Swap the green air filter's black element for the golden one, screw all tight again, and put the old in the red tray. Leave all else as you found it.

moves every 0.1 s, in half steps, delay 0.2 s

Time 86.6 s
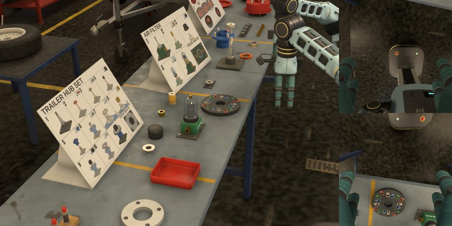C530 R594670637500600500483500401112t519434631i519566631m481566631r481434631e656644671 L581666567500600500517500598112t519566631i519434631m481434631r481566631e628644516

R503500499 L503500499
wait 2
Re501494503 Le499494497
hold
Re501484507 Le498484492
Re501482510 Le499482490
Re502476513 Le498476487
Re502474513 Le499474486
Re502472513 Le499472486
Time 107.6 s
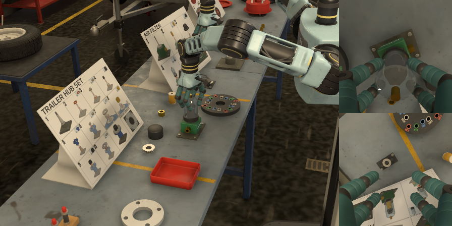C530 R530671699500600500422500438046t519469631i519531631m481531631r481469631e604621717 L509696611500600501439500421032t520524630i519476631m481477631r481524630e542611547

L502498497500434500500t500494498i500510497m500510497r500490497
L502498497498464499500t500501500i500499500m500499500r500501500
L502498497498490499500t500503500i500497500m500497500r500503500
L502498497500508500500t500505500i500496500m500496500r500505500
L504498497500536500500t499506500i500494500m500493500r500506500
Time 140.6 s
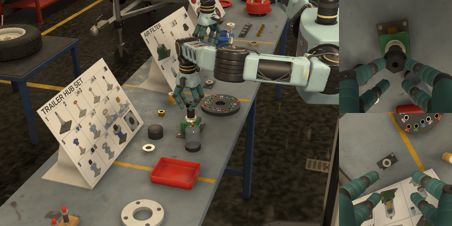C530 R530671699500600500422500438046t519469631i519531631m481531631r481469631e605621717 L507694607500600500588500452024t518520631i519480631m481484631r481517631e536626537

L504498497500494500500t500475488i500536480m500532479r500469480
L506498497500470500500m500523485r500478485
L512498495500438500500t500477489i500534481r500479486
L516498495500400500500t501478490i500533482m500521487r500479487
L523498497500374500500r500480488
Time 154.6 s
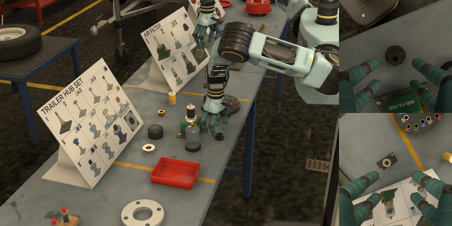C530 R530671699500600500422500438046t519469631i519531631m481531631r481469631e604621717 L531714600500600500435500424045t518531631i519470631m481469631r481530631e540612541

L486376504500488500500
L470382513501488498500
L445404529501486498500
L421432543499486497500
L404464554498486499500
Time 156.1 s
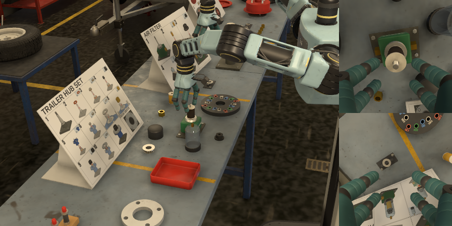C530 R530671699500600500422500438046t519469631i519531631m481531631r481469631e605621717 L505699613500600500451500413040t518528631i519472631m481472631r481528631e541616551

Lt500497499i500504499m500504499r500496499
Lt500489495i500518493m500515494r500485494
Lt500480490i500531484m500526486r500474486
Lt500476488i500535480m500529483r500471483
Lt500475488i500537479m500521487r500479487
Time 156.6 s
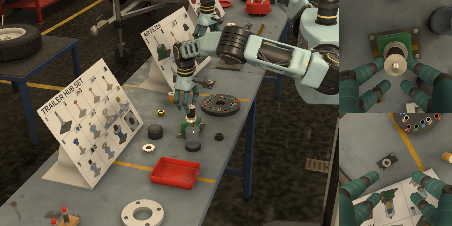C530 R530671699500600500422500438046t519469631i519531631m481531631r481469631e604621717 L505700613500600500451500413024t518520631i519480631m481489628r481511628e540617551

R491500491500496500500 L504488497t500475489
R473504478500488500500 L504468497
R446510461500478500500 L504444497
R422516443500468500500 L501424498
R404520430500460500500 L502412497
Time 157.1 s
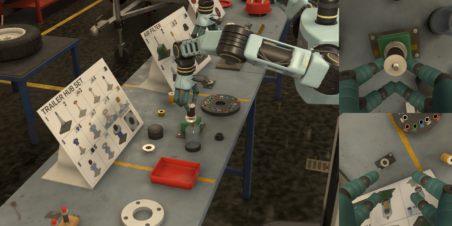C530 R527671697500600500424500435046t519469631i519531631m481531631r481469631e603620716 L505698613500600500451500413022t518519630i519480631m481495625r481505625e540616551

R393522422500454500500 L501406494
R386522418499452502500e383490423 L492416473
R387524416499452502500e384500412 L479438435
R388532417500452504500e390512406 L469462400
R395546418501448503500 L461480377
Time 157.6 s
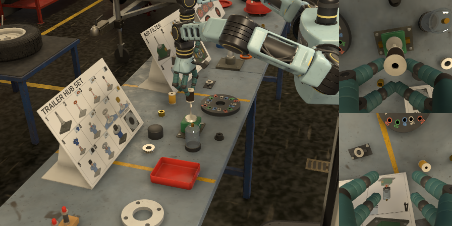C530 R507676684501600500446501416046t519469631i519531631m481531631r481469631e583616706 L504681611500600500451500413022t518519630i519480631m481495625r481505625e543609548

R411568430501450503500 L458492366
R433590447501456503500 L456496365
R459594466500466504500 L456500365
R480582482500478504500 L458498366
R494558490500486504500 L456498365
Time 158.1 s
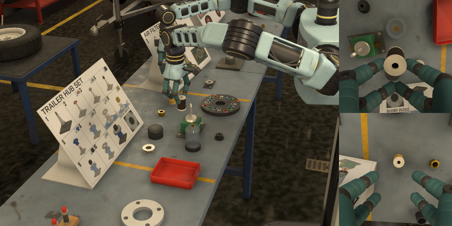C530 R488688670502600500476501403046t519469631i519531631m481531631r481469631e563622687 L495678587500600501451501413022t518519630i519480631m481495625r481505625e543605530

R500532496 L456498365e510524425
L456500365
L456500365498498499500e507536438
L456500365e507536447
R504500500500500500500 L457500368e507534456
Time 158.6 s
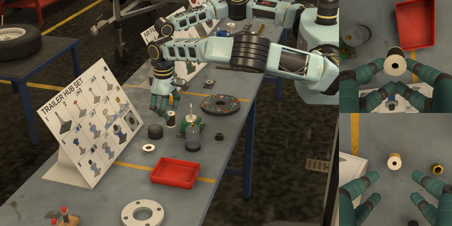C530 R486698668500600500484500401046t519469631i519531631m481531631r481469631e560628685 L486678560500600501451501413022t518519630i519480631m481495625r481505625e545608513

L460500379
L467500399
L478498428
R502498501 L488498459
hold
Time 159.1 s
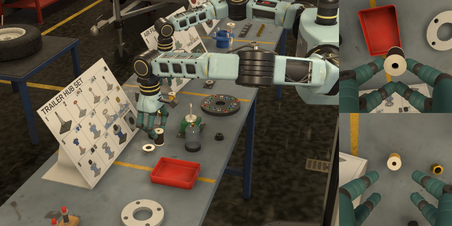C530 R486698668500600500484500401046t519469631i519531631m481531631r481469631e560628685 L477678535501600501452501412022t518519630i519480631m481495625r481505625e547614503

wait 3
R504498500
hold
L504498505
hold
hold
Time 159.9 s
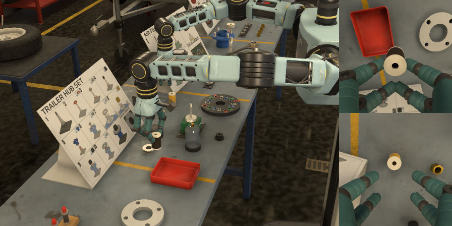C530 R486698668500600500484500401046t519469631i519531631m481531631r481469631e560628685 L476678532500600500452500412022t518519630i519480631m481495625r481505625e547615502

Li500538478
hold
hold
R503514499500498500500
R503532502
R503552502500496500500e491526488
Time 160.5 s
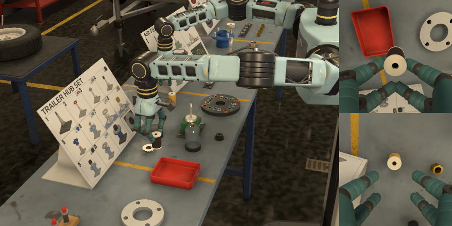C530 R486698668500600500484500401046t519469631i519531631m481531631r481469631e560628685 L476678532500600500452500412022t518519630i519480631m481495625r481505625e547615503

R503564502e490530485
R504566500
R504560500
R504548500
R504538500t500506499i500495500m500495500r500505500
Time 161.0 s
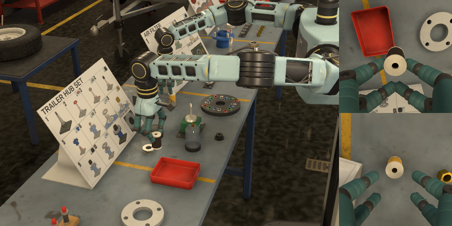C530 R486709668501600500486500401046t519469631i519531631m481531631r481469631e559633683 L476678532500600500452500412022t518519630i519480631m481495625r481505625e547615503

R503524499t500512499i500489500m500489500r500511500
R503514502t500512500i500488500m500488500r500511500
Rt500511500i500489500m500489500r500511500
Rt500502499i500496499m500496499r500504499
Rt500510496i500482493m500485494r500515494
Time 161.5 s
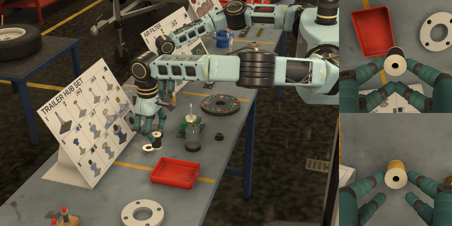C530 R486715668500600500486500401026t519480631i519522631m481521631r481479631e558637682 L476678532500600500452500412022t518519630i519480631m481495625r481505625e547615502

Rt500518491i500469484m500474486r500526486
R503500499t500523489i500465481m500471483r500529483
Rm500481489r500519489
Rt500524489i500463480m500481489r500519489
Lt500476490
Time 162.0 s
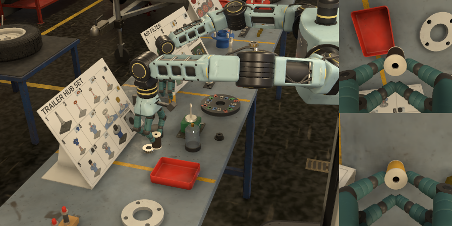C530 R486716668500600500486500401023t519482630i519520630m481505625r481495625e558637682 L476678532500600500452500412022t518519630i519480631m481495625r481505625e547615503

R506498501
hold
hold
hold
hold
R503478499500496500500
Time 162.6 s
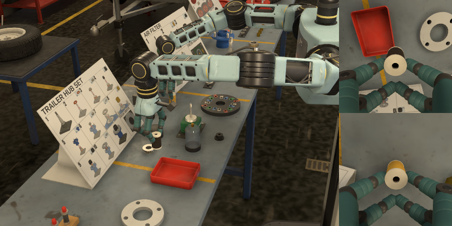C530 R486716668500600500486500401022t519482630i519520630m481505625r481495625e559637682 L476678532500600500452500412022t518519630i519480631m481495625r481505625e547615503

R503454499500492500500
R503420499500486500500
R505394496500478500500e506446506
R506376490500470500500
R508370477500466500500
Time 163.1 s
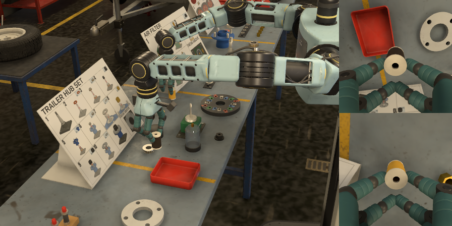C530 R486708668500600500491500400022t519482630i519520630m481505625r481495625e559634684 L476678532500600500452500412022t518519630i519480631m481495625r481505625e547615502

R518384448500462500500
R527406419500460500500
R535438391499460497500e495464476
R541466377499462497500e491476472
R545484367499464497500e486484464
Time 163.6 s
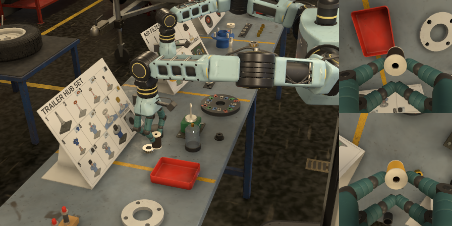C530 R489685659499600501516501401022t519482630i519520630m481505625r481495625e562622685 L476678532500600500452500412022t518519630i519480631m481495625r481505625e547615503

R546494365500466500500e482488458
R546498365500466500500e481492453
R547498366498468499500e478492444
R546498368498468499500e477496439
R545498374498470499500e478500437
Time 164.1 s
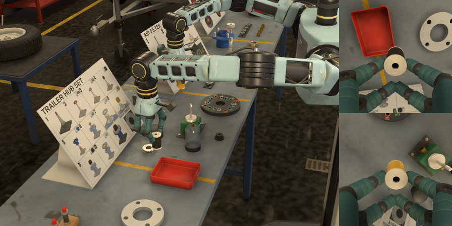C530 R497682633500600501540501408022t519482630i519520630m481505625r481495625e559618679 L476678532500600500452500412022t518519630i519480631m481495625r481505625e547615503

R540500392498474499500e482500442
R531500416498480499500
R519500449498486499500
hold
R506498494
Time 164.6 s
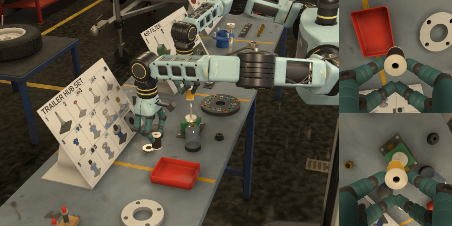C530 R505682610500600501556501417022t519482630i519520630m481505625r481495625e556616667 L476678532500600500452500412022t518519630i519480631m481495625r481505625e547615503

hold
R503498502
hold
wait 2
R503498504 Li500538477
R502498505
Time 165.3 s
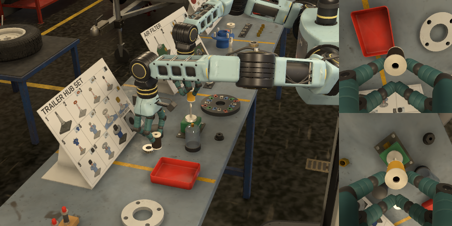C530 R505682608500600500558500418022t519482630i519520630m481505625r481495625e555617665 L476678532500600500452500412022t518519630i519480631m481495625r481505625e547615503

hold
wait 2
R503504502
R502510501
R502514501
R501518503
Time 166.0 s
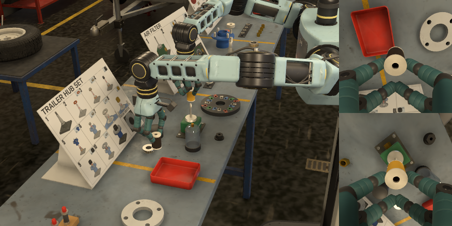C530 R505682608500600500558500418022t519482630i519520630m481505625r481495625e555617666 L476678532500600500452500412022t518519630i519480631m481495625r481505625e547615503

R503522504
R503528502
R503540502
R503552502
R503560502
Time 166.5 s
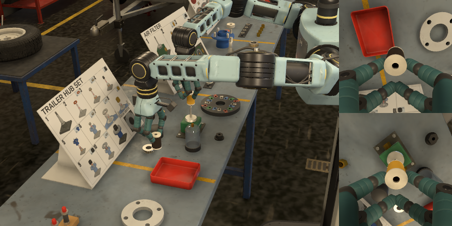C530 R505687608501600500558500418022t519482630i519520630m481505625r481495625e555619666 L476678532500600500452500412022t518519630i519480631m481495625r481505625e547615503

R503562502e493526492
R503550502
R503536502t500518493i500470486m500485492r500515492
R503520502t500506499i500489497m500495498r500505498
Rt500499500i500501500m500501500r500499500
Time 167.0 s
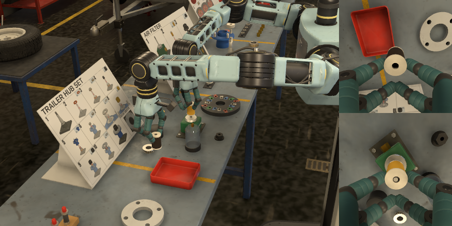C530 R505698608501600500558500418022t519482630i519520630m481505625r481495625e553624665 L476678532500600500452500412022t518519630i519480631m481495625r481505625e547615503

R503504502t500497500i500503500m500503500r500497500
Rt500496500i500505500m500505500r500495500
Rt500488500i500512500m500517503r500483503
Ri500509500m500519504r500481504
Rt500494501i500505501m500517504r500483504
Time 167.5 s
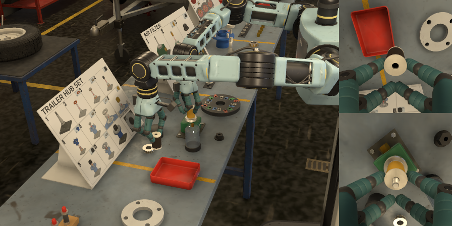C530 R505701608501600500558500418029t519478630i519524631m481508626r481492626e553625664 L476678532500600500452500412022t518519630i519480631m481495625r481505625e547615503

Ri500501500m500511502r500489502
Rr500494501
Rm500504501
hold
hold
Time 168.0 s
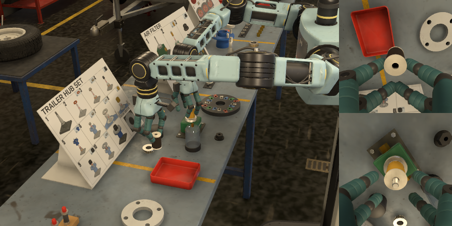C530 R505701608500600500558500418046t519469631i519531631m481529631r481471631e553625664 L476678532500600500452500412022t518519630i519480631m481495625r481505625e547615503

R502482501t500503500i500496500m500496500r500503500
R503462502499498502500t500510498i500486498m500485497r500513498
R505438498499488502500t500504499i500494499m500494499r500506499
R516426493500474500500t500499500i500501500m500502500r500498500
R543428476500450500500i500505501m500506501r500494501e508464502
R572442458500428500500e508468502
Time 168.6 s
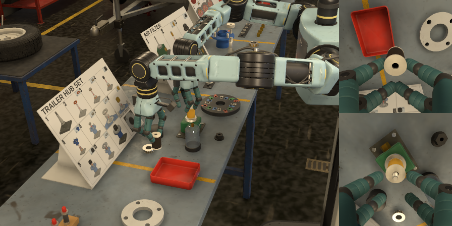C530 R505695608500600500560500420032t519475630i519523630m481522630r481477630e554623665 L476678532500600500452500412022t518519630i519480631m481495625r481505625e547615503

R597464444500418500500r500498501e505474498
R610488438500416500500e502486492
R614518440501414498500e496502486
R605546447501414498500e492516482
R584572460501422498500e487534482 Lt500477491i499538476
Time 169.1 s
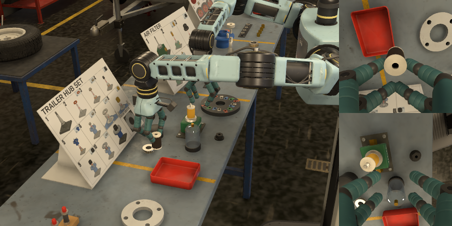C530 R521686599499600500591501459040t519472631i519528631m481528631r481472631e555617666 L476678532500600500452500412022t518519630i519480631m481495625r481505625e547615503

R558586475498436499500e486544483
R535580487498454499500e489540487
R518564496498470499500
R509538500 Lt500475489i499537477
hold
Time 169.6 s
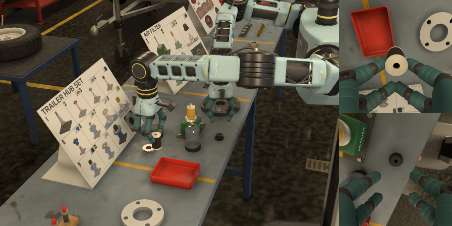C530 R534700592500600500600500505040t519472631i519528631m481528631r481472631e553622663 L476678532500600500452500412022t518520631i519482630m481495625r481505625e547615503

R503506502
hold
hold
hold
R497502501500524500500
R495506502500552500500
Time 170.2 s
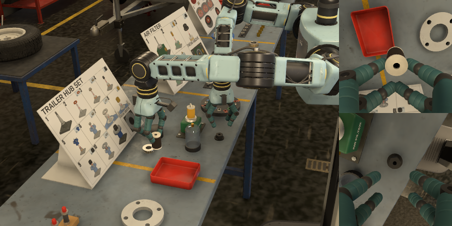C530 R535704592500600500600500509040t519472631i519528631m481528631r481472631e553624662 L476678532500600500452500412022t518520631i519482630m481495625r481505625e547615503

R489512503500584500500e499500493
R485516506500606500500
R482516511500618500500
R483516514500624500500
R487518516499626502500e500498500
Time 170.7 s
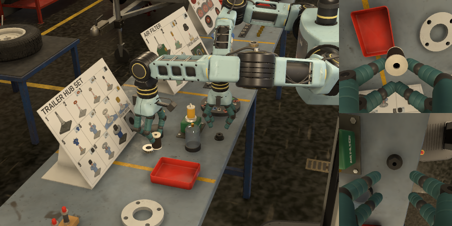C530 R533706592500600500596500471040t519472631i519528631m481528631r481472631e553625661 L476678532500600500452500412022t518520631i519482630m481495625r481505625e547615503

R489518519499626502500
R494518519500626500500
R497518521500626500500e502496505 Li499537478
R499518522500626500500
R503516523500626500500
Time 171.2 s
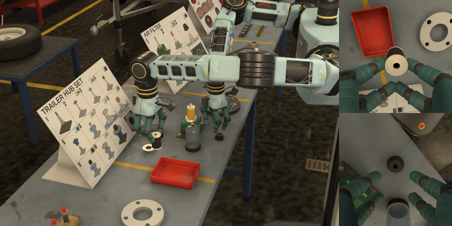C530 R530710595500600500539500408040t519472631i519528631m481528631r481472631e553625662 L476678532500600500452500412022t518520631i519482630m481495625r481505625e547615503

R506516522500626500500
R509518521500622500500e502496505
R509524517500598500500
R508532511500572500500
R506536506500540500500
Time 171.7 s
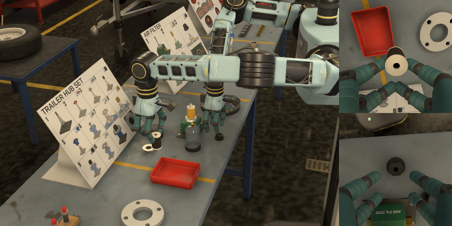C530 R530714599500600500453500412040t519472631i519528631m481528631r481472631e553624663 L476678532500600500452500412022t518520631i519482630m481495625r481505625e547615503

R504536505500520500500t500506500i500494500m500495500r500506500
R505528503t500512500i500488500m500488500r500512500
R503516502t500512500i500488500r500512500
Rt500502499i500496499m500496499r500505499
Rt500509496i500484494m500485494r500516494
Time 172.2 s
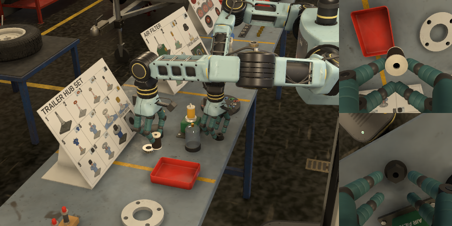C530 R531720600501600500427501431030t519477631i519523631m481524631r481476631e553627662 L476678532500600500452500412022t518520631i519482630m481495625r481505625e547615503

Rt500519492i500472486m500474487r500527486
Rt500524489i500466481m500468482r500532481
Rm500478487r500521486
R503500502t500524489i500465480m500479487r500521487 Li499536478
R503490502t500523489
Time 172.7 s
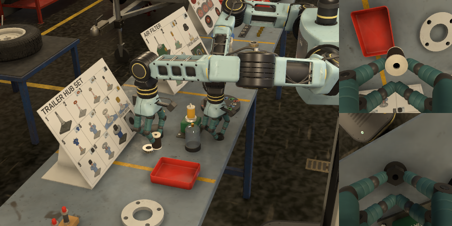C530 R531721600501600500427501431017t519483630i519517630m481505626r481495626e553627662 L476678532500600500452500412022t518520631i519482630m481495625r481505625e547615503

R503470502
R500450500500490500500
R498434499500474500500e507468508
R498428495500448500500e508466507
R494424490500416500500e507470504
R494424485500394500500e505480503
